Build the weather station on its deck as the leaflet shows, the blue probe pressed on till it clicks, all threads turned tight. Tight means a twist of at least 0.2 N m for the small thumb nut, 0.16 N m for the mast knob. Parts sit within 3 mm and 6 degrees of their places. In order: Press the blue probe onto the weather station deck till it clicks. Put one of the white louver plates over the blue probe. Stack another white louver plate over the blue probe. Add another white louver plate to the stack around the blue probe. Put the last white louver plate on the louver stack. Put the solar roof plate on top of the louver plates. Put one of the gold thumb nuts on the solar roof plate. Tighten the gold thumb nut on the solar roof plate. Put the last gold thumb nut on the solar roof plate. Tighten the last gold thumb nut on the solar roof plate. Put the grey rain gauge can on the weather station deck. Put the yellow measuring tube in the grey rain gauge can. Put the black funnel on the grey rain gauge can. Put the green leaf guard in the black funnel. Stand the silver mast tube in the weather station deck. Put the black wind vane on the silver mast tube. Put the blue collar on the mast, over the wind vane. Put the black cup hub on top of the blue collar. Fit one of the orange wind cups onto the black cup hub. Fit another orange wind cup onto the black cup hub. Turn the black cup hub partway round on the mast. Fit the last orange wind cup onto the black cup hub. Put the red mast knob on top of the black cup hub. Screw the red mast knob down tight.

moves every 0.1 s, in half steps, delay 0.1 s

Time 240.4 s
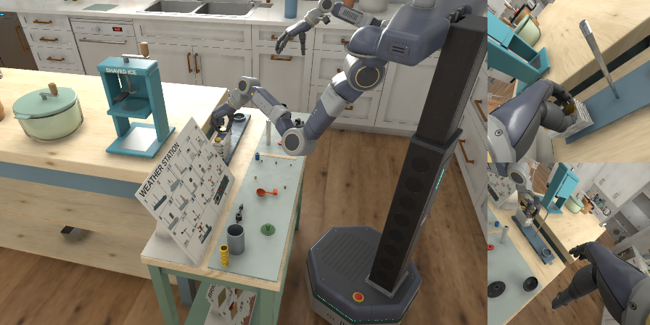C537 R550645646483598497403483481096t515488623i521606624m504606625r487607622l472604602e655628647 L474695569500600499594500465017t516468623i523437625m506436624r490459558l479460553e542667499

L500498500502606501500i499507498r499499498l500499499
L500498500503604500500
L500498500501604498500
L500500500500604500500
L502500501500606500500
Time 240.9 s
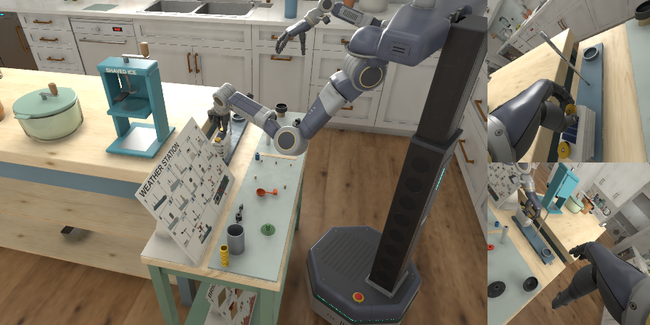C537 R550645646483598497403483481096t515488623i521606624m504606625r487607622l472604602e655628647 L474695569500600499523499403017t516468624i523437625m506436624r490458556l478459551e534660491

L502500501500598500500
L503498503501560498500t498483494m500507498r500499499l500499499
L503498503501522498500
hold
hold
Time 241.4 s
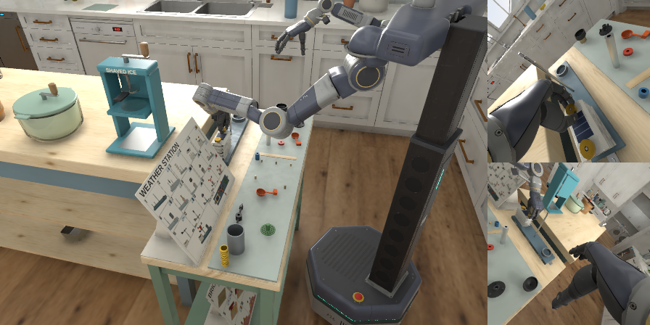C537 R550645646483599497403483481096t515488623i521606624m504606625r487607622l472604602e655628647 L474695569500600500467500406017t517468624i523437625m506436625r490457556l478458551e523648499

Lt498488496i499505499m500505498
L503498503498498499500t500496499i500502499m500502499
L503498503498488499500t500501500i500499500m500499500
L504500501500474500500t500502500i500498500m500498500
L506500500497442500500t500502500i500496500m500496500
L506500500498410499500t500502500e551552457
